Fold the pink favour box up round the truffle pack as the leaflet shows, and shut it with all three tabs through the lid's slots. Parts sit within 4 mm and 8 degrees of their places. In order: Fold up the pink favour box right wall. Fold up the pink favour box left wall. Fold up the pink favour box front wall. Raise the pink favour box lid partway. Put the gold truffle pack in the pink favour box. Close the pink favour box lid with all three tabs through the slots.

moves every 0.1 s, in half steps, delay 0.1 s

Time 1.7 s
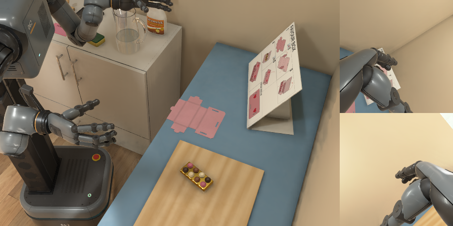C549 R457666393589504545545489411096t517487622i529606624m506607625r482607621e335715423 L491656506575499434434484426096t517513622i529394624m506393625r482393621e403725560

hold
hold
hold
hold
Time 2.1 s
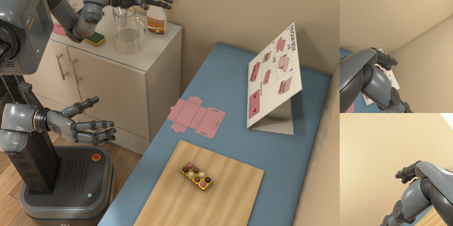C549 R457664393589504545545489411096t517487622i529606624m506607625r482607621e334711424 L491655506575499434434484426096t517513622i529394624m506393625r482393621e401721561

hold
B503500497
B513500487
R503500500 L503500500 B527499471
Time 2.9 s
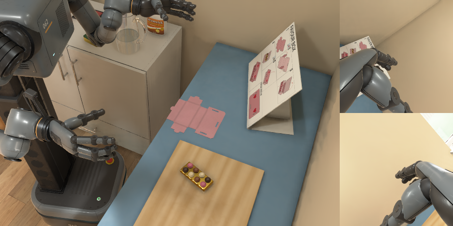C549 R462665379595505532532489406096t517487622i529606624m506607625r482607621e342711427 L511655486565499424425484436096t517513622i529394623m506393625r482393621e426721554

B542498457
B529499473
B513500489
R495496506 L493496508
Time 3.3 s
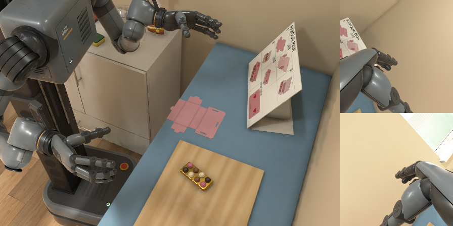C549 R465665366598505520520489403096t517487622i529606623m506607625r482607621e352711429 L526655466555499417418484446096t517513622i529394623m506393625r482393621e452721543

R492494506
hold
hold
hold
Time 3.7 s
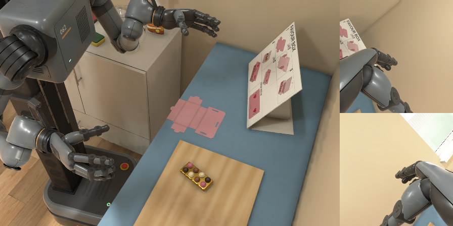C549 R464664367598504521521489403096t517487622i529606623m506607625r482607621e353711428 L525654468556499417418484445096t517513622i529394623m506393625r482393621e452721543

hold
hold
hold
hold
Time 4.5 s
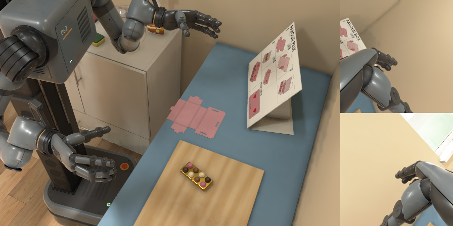C549 R464664367598505520521489403096t517487622i529606623m506607625r482607621e353711428 L525655468555499417418484445096t517513622i529394623m506403624r482398622e453721543

Li500501500m500552461r505562462
Lm500532457r503545447
Lm500511472
hold
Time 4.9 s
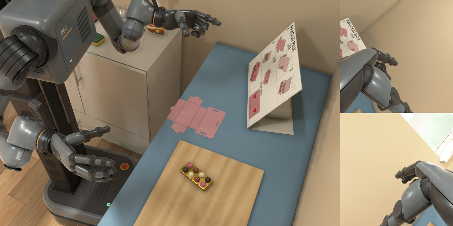C549 R464664367598504520521489403096t517487622i529606623m506607625r482607621e353711428 L525655468555499417418484445071t517513622i529395624m506455582r487460578e453721543

Lm500501496r500500495
Lr500500498
Rm500495500r500499500
Rm500471496r502482501 Lr500500499
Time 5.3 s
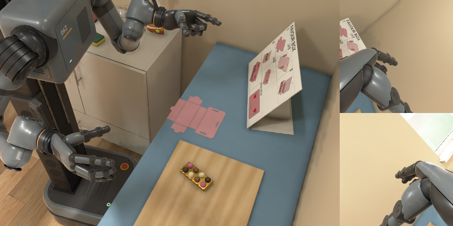C549 R464664367598504520521489403096t517487622i529606623m506606625r482607621e353711428 L525655468555499417418484446071t517513622i529395624m506456575r487460567e453721543

Rm500447478r504452490
Ri500499500m500447461r505438462
Rm500468457r503456451
Rm500489472
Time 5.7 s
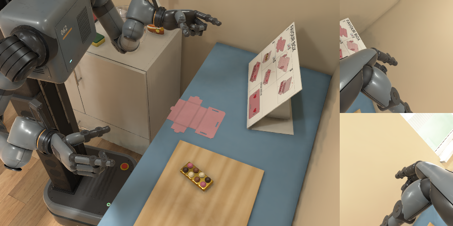C549 R464664367598504520521489403072t517487622i529605624m506546588r487542587e353711428 L525655468555499417418484445071t517513622i529395624m506456575r487460567e453721543

Rm500499489r500497480
Rm500499496r500500492
Rr500500495
R501498502502500499500
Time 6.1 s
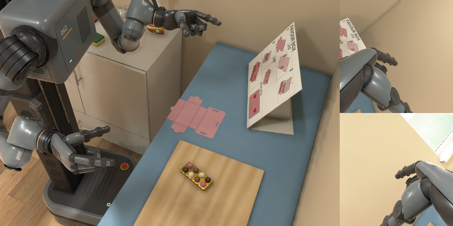C549 R464664367598504520521489403071t517487622i529605624m506544575r487540568e353711428 L525655468555499417418484445071t517513622i529395624m506456575r487460567e453721543

R504496502506498495500
R508494504514496489500e503502498
R511490504521496481500e502502496
R515486506529494475500e506504495
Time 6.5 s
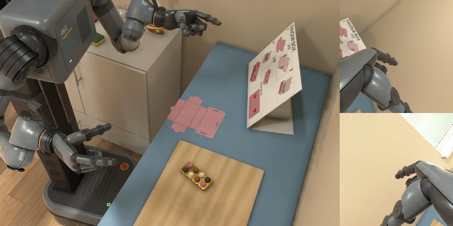C549 R465663368597497522522495403071t517487622i529605624m506543575r487540567e353712428 L525655468555499417418484445071t517513622i529395624m506456575r487460567e453721543

R519484508538492471500e511506494
R519482508547490467500e512508496
R520484507554486462500e514510495
R522486506561484458500e514510492
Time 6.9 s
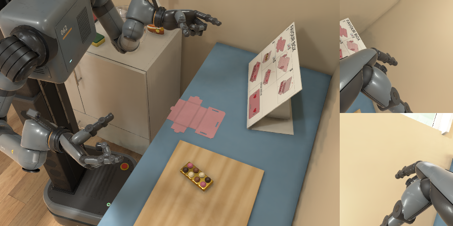C549 R469658369591467523531519407071t517487622i529605624m506543575r487540567e355713427 L525655468555499417418484445071t517513622i529395624m506456575r487460567e453721543

R525490503570482457500e517510492
R526496501576480455500e520510493
R527504499585478453500e520510493
R531514501589478452500e521512491
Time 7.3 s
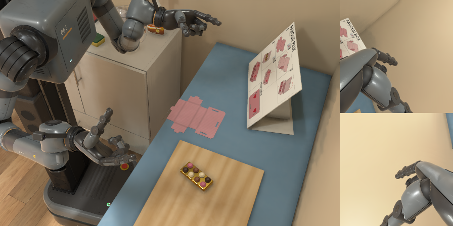C549 R474655369570429506556550434071t517487622i529605624m506543575r487540567e359715425 L525655468555499417418484445071t517513622i529395624m506456575r487460567e453721543

R535528503595476453500e521512491
R540540507601472454500e523510490
R545554513605472456500e522508489
R550568523607474459500e522508489
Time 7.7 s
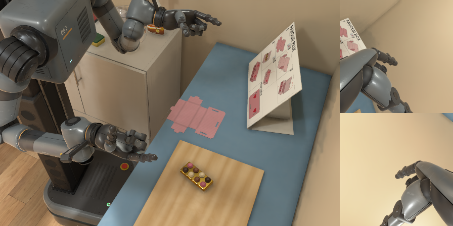C549 R483664368543424451587550498071t517487622i529605624m506543575r487540567e366719423 L525655468555499417418484445071t517513622i529395624m506456575r487460567e453721543

R553580533609474462500e522508489
R556588548611474464500e520506487
R556596563611478468500e520506487
R552600578611482474500e522506489
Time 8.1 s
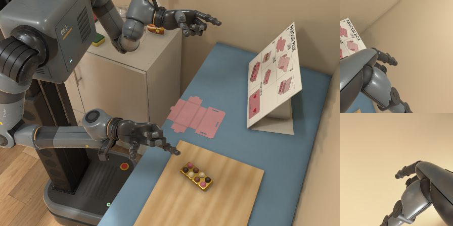C549 R494682375540464415592512538071t517487622i529605624m506543575r487540567e370720422 L525654468555499417418484445071t517513622i529395624m506456575r487460567e453721543

R547600592607484479500e522506489
R541600604605488483500e522506489
R532598611602492488500e520504490
R523592616595496493500e520504490
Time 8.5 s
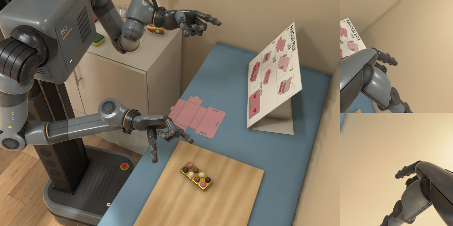C549 R504707396548529417586464537071t517487622i529605624m506543575r487540567e375722420 L525655468555499417418484445071t517513622i529395624m506456575r487460567e453721543

R511586617589500498500e518504491
R500580616580504502500e517504492
R491574610572508506500e517502492
R485568602567510509500e517502492
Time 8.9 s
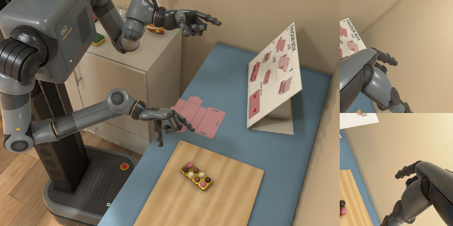C549 R505730426547576455585448501071t517487622i529605624m506543575r487540567e380723418 L525655468555499417418484445071t517513622i529395624m506456575r487460567e453721543

R479560594560512510500e515502494
R473554583550512510500e511502494
R472546572541512511500e511502494
R473540561534512512500e511502494
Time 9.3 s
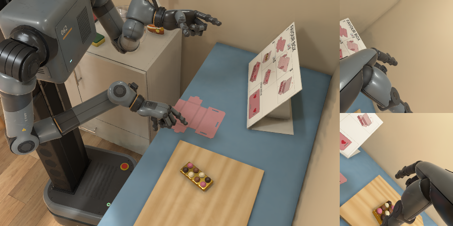C549 R501742444539590482587457476071t517487622i529605624m506543575r487540567e382723417 L525655468555499417418484445071t517513622i529395624m506456575r487460567e453721543

R474534552528510511500e509500496
R477528543524508509500e506500498
R481522532518508507500e504500499
R486514521512506506500e504500499
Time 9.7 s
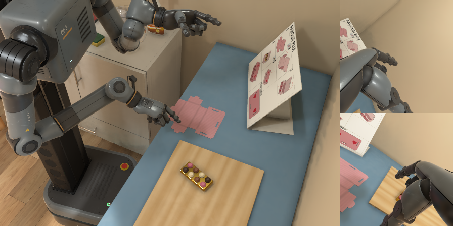C549 R495749455532595499587470462071t517487622i529605624m506543575r487540567e383723416 L525655468555499417418484445071t517513622i529395624m506456575r487460567e453721543

R493506510e503500498
R497502502
R498502501501500502500
hold
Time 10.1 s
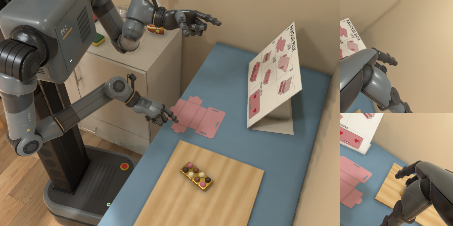C549 R494751457530595502587474459071t517487622i529605624m506543575r487540567e384723416 L525655468555499417418484445071t517513622i529395624m506456575r487460567e452721543

hold
R505506504498502501500t500502501i499494502 L505530519514506499500t500498501i499506502
R509512506498504504500t500507502i499487502 L511558537528514497500t500493502i499513502
R510514510499504506500t500511502i499484499 L512566546530518497500t500489502i499515499e467486605
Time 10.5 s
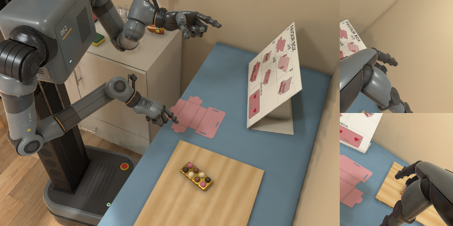C549 R494752458528596501587475458065t517490623i528599625m506543575r487540567e385724418 L526661471551507414415490448065t517511623i528401625m506457575r487460567e449721552

R510516510499504506500t500511501i499489497 L511568547532516499500t500489501i499511497e469474604
R510516507501504504500t500511498i500491490 L510568543533516497500t500489498i499509490e468468597
R511516504501504504500t500510493i499489485 L512568539533516497500t500490493i499511485e469462589
R509514506499502506500t500511487i499489488 L512568539532516499500t500489487i499511488e474456582
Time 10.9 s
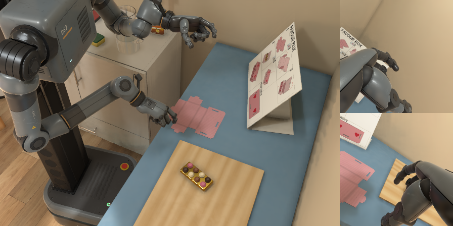C549 R497756460524597501587479455041t517505622i527581615m506543575r487540567e389725421 L529677481541528413409503459041t517495622i527419615m506457575r487460567e442714574

R508514507498502504500t500511486i499490494 L511568542530516497500t500489486i499510494e478450577
R509514508500504503500t500510490i500497499e520502503 L513568543530516497500t500490490i500503498
R509514506501504504500t500511495i500495499e525502496 L511568542532516499500t500489495i500505499
R508516504499502506500t500503500i499494498m500500499r500500499e525502496 L512566539532516499500t500499500
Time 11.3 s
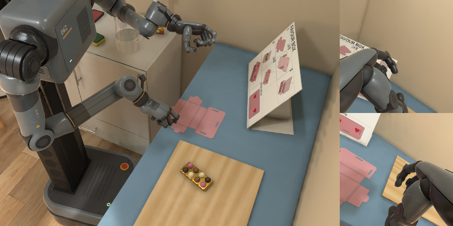C549 R499759461521598500586481453023t517518608i526573609m506543575r487540567e393725422 L531694491530547417405513473023t517482608i526427609m506457575r487460567e438702590

R508516504499502506500t500501500i500498500m500501500r500500499e525500496 L513568538533516497500t501493499i499511497m500500498r500500498
R508514507501504504500t500502500i500500501r500500501e525500496 L512568539533516497500t500498500i500501501m500499500r500499500
R508512507501504504500t500501499i500499500r500500501e522500496 L510568540532516499500t500498499i500500501m500500501r500500501
R508512507501502504500t500509497i499491496m500500498r500500498e524500495 L510570540532516499500t500493498i500504499m500500499r500500499
